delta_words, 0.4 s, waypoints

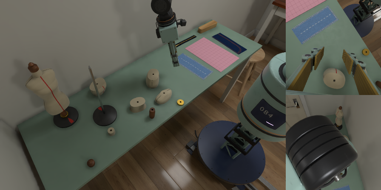R 182 683 782, 30 95 1, 0 2 -100, 65. Camera 858, 0 80 61, 100 0 0

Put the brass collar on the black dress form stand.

R left 1 down 49 near 100 tipnear 3 cw 23 tipright 10
